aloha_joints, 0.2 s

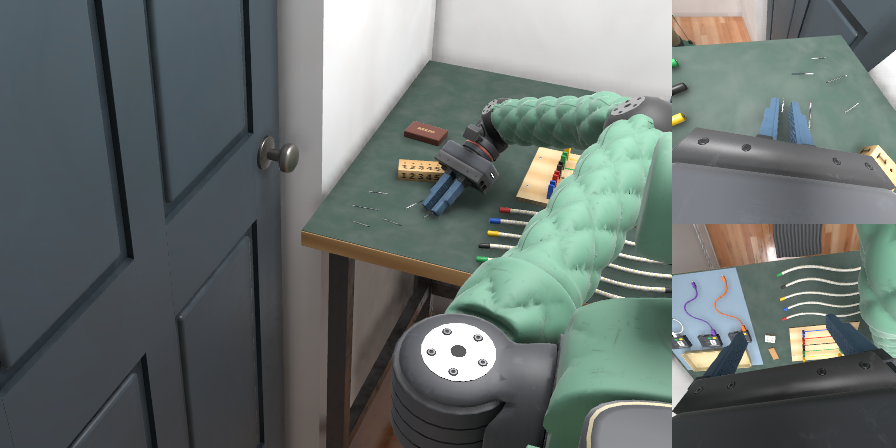R joints 110 32 -90 101 108 -96 70, 734 -45 321, 0 0 -100, 0 100 0, 110. L joints 99 -22 129 65 15 90 125, 844 382 16, -67 47 -57, 58 82 0, 15. Torso joints 557. Camera -685 177 1056, 79 20 -58, 26 -97 2
[1.727, -0.389, 2.253, 1.133, 0.270, 1.562, 2.173, 0.13, 1.918, 0.557, -1.577, 1.769, 1.886, -1.683, 1.228, 1.00, 0.557]

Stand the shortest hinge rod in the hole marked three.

[1.724, -0.390, 2.252, 1.133, 0.271, 1.559, 2.174, 0.13, 1.918, 0.557, -1.577, 1.769, 1.886, -1.683, 1.228, 1.00, 0.557]
